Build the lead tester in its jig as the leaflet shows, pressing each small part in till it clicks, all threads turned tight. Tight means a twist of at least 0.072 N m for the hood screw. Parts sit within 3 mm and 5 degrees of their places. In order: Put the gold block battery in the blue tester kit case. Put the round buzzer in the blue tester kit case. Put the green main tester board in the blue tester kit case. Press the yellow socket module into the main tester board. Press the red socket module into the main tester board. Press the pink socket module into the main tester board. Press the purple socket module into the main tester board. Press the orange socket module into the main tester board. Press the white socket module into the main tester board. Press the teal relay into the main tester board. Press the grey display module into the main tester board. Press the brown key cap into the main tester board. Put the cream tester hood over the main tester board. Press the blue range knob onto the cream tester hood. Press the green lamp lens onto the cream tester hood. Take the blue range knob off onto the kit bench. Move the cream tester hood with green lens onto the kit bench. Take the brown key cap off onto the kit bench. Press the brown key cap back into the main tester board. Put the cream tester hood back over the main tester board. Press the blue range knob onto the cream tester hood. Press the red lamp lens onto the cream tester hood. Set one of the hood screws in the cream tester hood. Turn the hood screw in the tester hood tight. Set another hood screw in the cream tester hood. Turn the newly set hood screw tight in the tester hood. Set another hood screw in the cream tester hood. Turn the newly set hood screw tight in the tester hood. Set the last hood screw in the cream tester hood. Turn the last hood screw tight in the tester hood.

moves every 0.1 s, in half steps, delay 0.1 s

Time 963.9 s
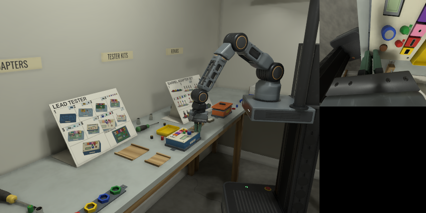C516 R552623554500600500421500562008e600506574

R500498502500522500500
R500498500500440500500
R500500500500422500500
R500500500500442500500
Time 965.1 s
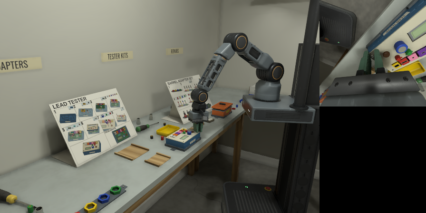C516 R552623554500600500415500447012e600506574

R500500500500382500500
R500500500500380500500
R500500500500380500500
R500500500500382500500
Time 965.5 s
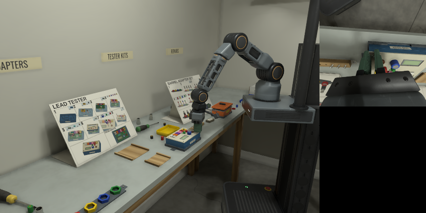C516 R552623554500600500486500401012e600506574

R500500500500382500500
R500500502500380500500
R500500502500380500500
R500500500500382500500
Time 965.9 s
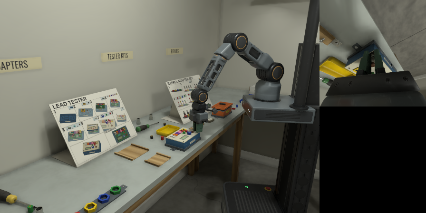C516 R552623554500600500575500434012e600506574

R500500500500382500500
R502500500500380500500
R500500500500380500500
R500500500500382502500
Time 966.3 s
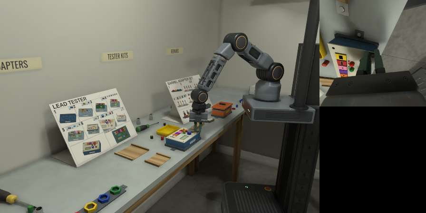C516 R552623554500600500600500504012e600506574

R500500500500382502500
R500498500502380500500
R500498500502380500500
R500500500500382500488
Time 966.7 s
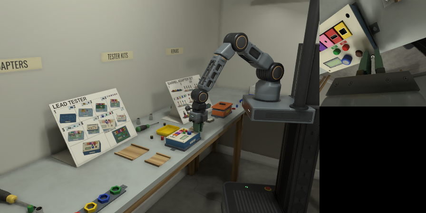C516 R552623554500600500561500580012e600506574

R500500500500382500500
R500500500500388500500
R500500500500428500500
hold
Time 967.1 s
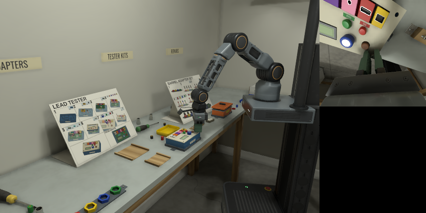C516 R552623554500600500492500600008e600506574

hold
hold
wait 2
R500500500500548500500
R500500500500598500500
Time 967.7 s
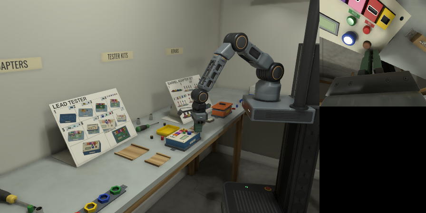C516 R552623554500600500513500599007e600506574

R500500500500618500500
R500500500500614500500
R500500500500588500500
R500500500500558500500
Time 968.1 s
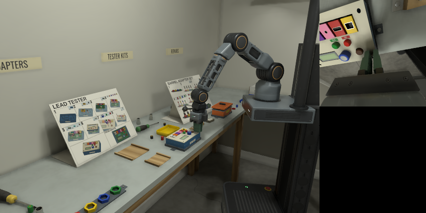C516 R552623554500600500575500566007e600506574

R500500500500542500500
R500500500500540500500
R500500500500540500500
R500500500500540500500
